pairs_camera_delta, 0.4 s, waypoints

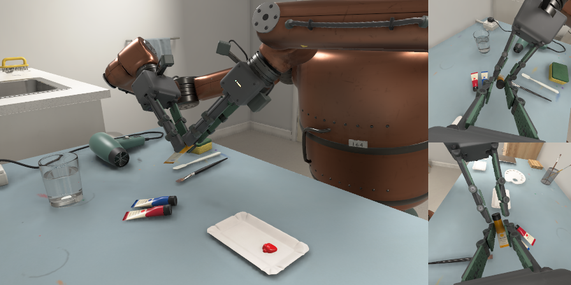R -69 -1 713, 44 81 -39, -61 -5 -79, 24. L -35 -17 686, -65 62 44, 46 -14 88, 31. Camera 348, -4 -94 -33

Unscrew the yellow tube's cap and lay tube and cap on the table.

R: position x=+0 y=+0 z=+0 grip=-1 | L: position x=+1 y=+0 z=+0 rotation rx=-1.6 ry=+1.7 rz=+0.8 grip=-17
